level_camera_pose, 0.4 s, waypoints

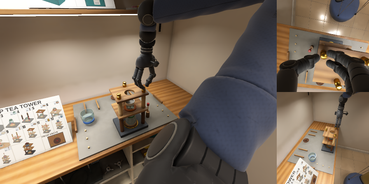R 33 345 625, -4 100 -2, -82 -4 -57, 17, tips 0 -20 175, 15 19 177, -15 20 177. Base. Head -62 32. Camera 1483, 0 53 85, 100 0 0
R508586406496600498418496443017t500500500i500500500m500500500 B500500500 E500500

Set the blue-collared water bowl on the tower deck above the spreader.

R500574407496600498418496443084t500462502i500537501m500537501 E501500
